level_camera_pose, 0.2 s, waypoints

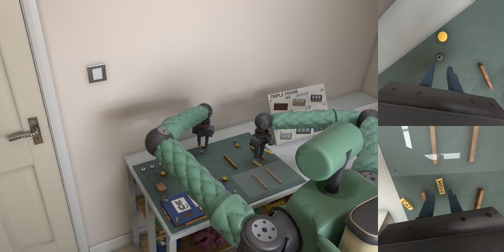R 385 1113 1492, 0 100 0, -80 0 -61, 31. L 91 1112 1580, 0 100 0, 94 0 -33, 29. Base. Camera 1188, 1 53 85, 100 -1 0
R596778623500600500420500439031 L523778645500600500594500467029 B500500500

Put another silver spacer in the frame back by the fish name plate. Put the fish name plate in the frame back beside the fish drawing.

L522778648500600500595500469029
